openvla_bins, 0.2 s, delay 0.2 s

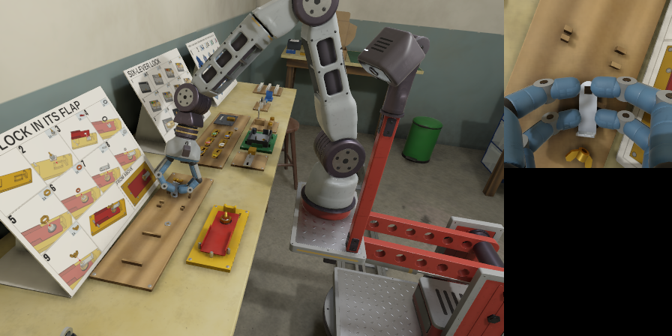R -209 65 909, -22 97 10, -93 -17 -33, 8, tips 18 -14 129, 18 11 129, -18 14 130, -18 -15 131. Base. Camera 539, 8 -87 -49

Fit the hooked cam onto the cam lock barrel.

148 129 114 123 145 125 14 128 128 128 128 128 128 128 128 128 128 128 128 128 128 128
